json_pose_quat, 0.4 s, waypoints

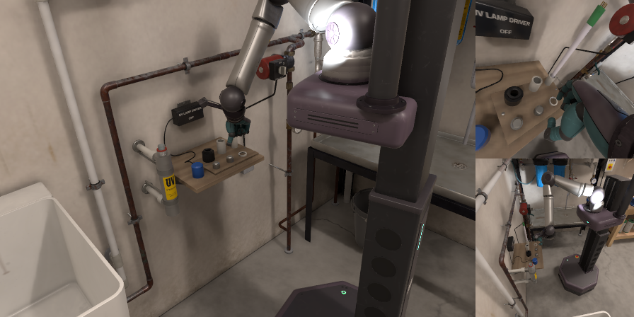R 500 -93 95, 14 4 -99, 37 -93 1, 26, tips 16 18 107, 17 75 107, 6 44 74, -10 40 66, -21 39 60. Base. Camera -236 842 663, 54 -70 -47, -81 -58 -6
{"arm": {"position": [0.500, -0.093, 0.095], "rotation": [0.008, -0.979, -0.189, -0.073], "gripper": 0.026, "thumb": [0.016, 0.018, 0.107], "index": [0.017, 0.075, 0.107], "middle": [0.006, 0.044, 0.074], "ring": [-0.010, 0.040, 0.066], "little": [-0.021, 0.039, 0.060]}, "base": [0.000, 0.000, 0.000]}

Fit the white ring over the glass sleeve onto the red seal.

{"arm": {"position": [0.507, -0.164, 0.047], "rotation": [0.001, -0.977, -0.214, 0.000], "gripper": 0.027, "thumb": [0.016, 0.017, 0.106], "index": [0.016, 0.076, 0.107]}}
